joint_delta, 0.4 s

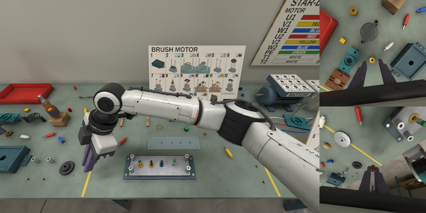R joints 67 -7 -80 81 86 -73 139, 301 227 85, -30 44 -85, -83 -56 0, 12. L joints 88 63 -109 39 105 -77 -71, 460 656 53, 0 0 -100, -71 -71 0, 40. Torso joints 382. Base. Head 0 48. Camera 149 0 529, 67 0 -74, 0 -100 0

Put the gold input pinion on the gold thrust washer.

R528635551616593407403488 B500500500
